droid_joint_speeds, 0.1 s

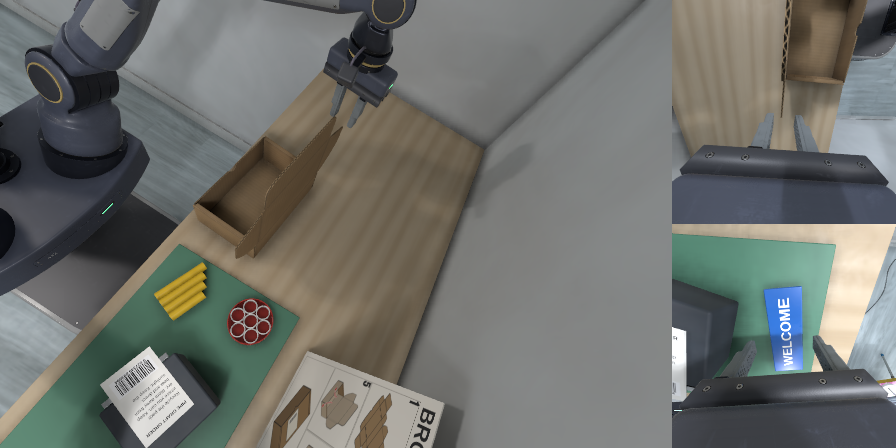R joints -7 38 -22 70 -6 71 -18, 560 -309 846, -1 0 -100, 16 -99 0, 82. L joints 3 34 -15 41 -10 101 -110, 540 396 1012, 0 -4 -100, -100 4 0, 29. Torso joints 366. Base. Camera 651 -56 1461, -2 47 -88, 84 48 24

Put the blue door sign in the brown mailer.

[0.06, 0.10, 0.02, 0.11, 0.02, -0.23, -0.01, 0.26, 0.00, 0.00, 0.00, 0.00, 0.00, 0.00, 0.00, 0.74, 0.000, 0.000, 0.000, 0.00]
